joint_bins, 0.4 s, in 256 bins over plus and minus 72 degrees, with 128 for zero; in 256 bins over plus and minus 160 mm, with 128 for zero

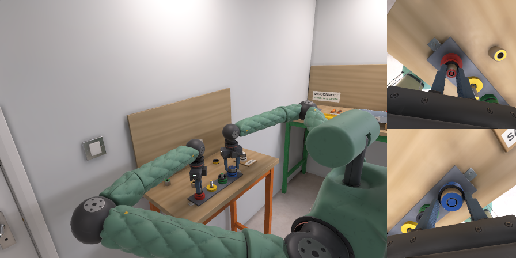R joints 113 48 -103 123 -75 86 -78, 625 -158 56, 0 0 -100, -50 -87 0, 53. L joints 108 42 -97 122 -76 88 -66, 621 96 57, 0 0 -100, 58 -81 0, 21. Torso joints 483. Base. Camera -60 674 673, 72 -61 -33, -67 -74 -9

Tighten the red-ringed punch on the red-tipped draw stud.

123 129 134 128 126 131 45 123 123 128 134 128 126 132 44 0 128 128 128 128
